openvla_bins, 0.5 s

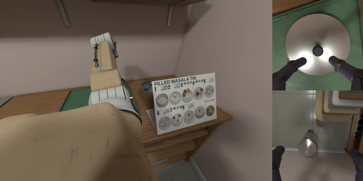R 301 438 33, 0 81 58, -26 -56 78, 126, tips 0 -74 146, 0 74 147. L -192 -62 799, 0 81 58, 100 -3 3, 44, tips 0 30 146, 0 -30 147. Base. Head 75 35. Camera 501, 0 -81 -58

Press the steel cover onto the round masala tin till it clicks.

128 128 128 128 128 128 255 128 128 128 128 128 128 128 159 151 128 128 128 62 128 121 126 128 138 125 128 128 128 128 128
